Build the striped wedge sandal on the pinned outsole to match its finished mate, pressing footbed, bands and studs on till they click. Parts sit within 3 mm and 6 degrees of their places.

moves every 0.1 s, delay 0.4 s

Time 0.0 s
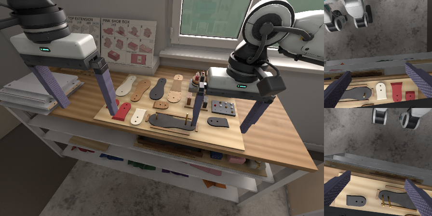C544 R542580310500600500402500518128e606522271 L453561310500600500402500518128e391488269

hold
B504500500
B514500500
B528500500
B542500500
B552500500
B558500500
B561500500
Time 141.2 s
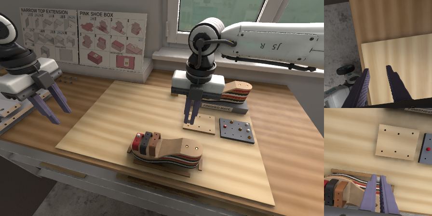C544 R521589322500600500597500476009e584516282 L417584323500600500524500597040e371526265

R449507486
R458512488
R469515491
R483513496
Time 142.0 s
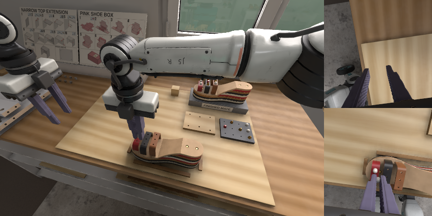C544 R481594310500600500597500476009e551519286 L417584323500600500524500597040e371526265

hold
hold
hold
hold
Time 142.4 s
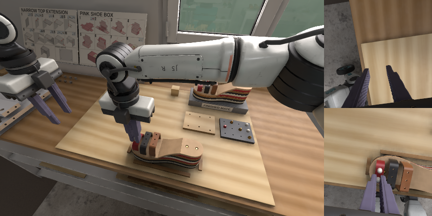C544 R479597310500600500597500476009e550520286 L417584323500600500524500597040e371526265

R501502500
R501503500
R501505500
R500505500
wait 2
R500508500
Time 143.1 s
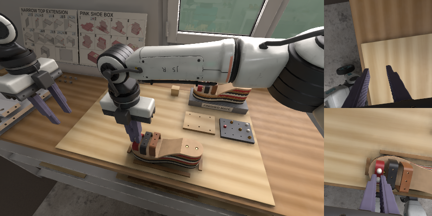C544 R479597310500600500597500476009e550521286 L417584323500600500524500597040e371526265

R500514500
R500515500
R500515500
hold
hold
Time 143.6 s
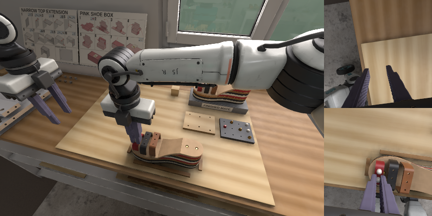C544 R479599310500600500597500476009e550521287 L417584323500600500524500597040e371526265

R500508500
R500502500500500499510
R500501500500500499506 L500500501
R500501500500500500500
hold
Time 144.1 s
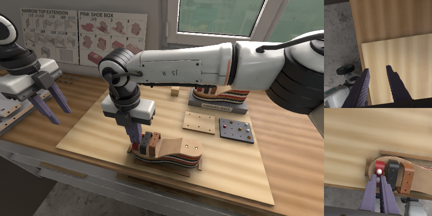C544 R479599310500600500597500476009e550522287 L417584323500600500524500597040e371526266

R500499500
R500492500
R502485500
R512481504
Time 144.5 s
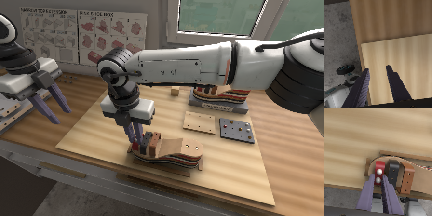C544 R479599310500600500597500476015e550521287 L418584323500600500524500597040e371526265

R525482508
R538489512
R546497515
R549502516
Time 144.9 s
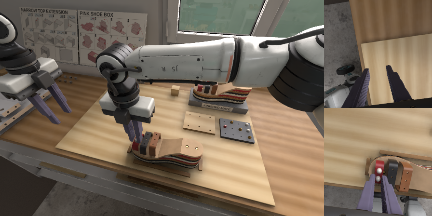C545 R479597310500600500597500476015e550520286 L418584323500600500524500597040e371526265

R550504516499500500503
R550506516
R550508516
R549509516
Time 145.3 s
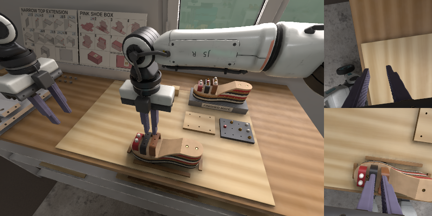C544 R492591314500600500597500476015e564517286 L418584323500600500524500597040e371526265

R549509516e529501490
R549509516e527503490
R549508516
R549510516
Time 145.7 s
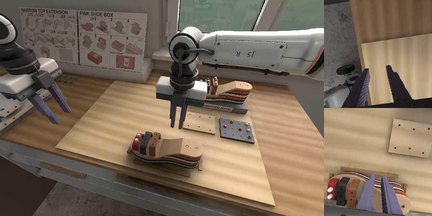C544 R516593322500600500597500476018e581519284 L418584323500600500524500597040e371526265

R549510516
R549509516
R549509516501500499503
R549510516
